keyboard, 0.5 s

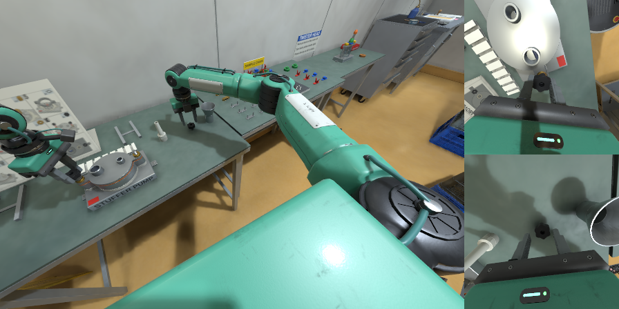R -203 468 599, 0 100 0, 89 0 46, 48. L -490 407 257, 0 100 0, 8 0 -100, 32. Base. Camera 521, 0 77 64, 100 0 0

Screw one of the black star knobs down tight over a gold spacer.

L> e58 x31
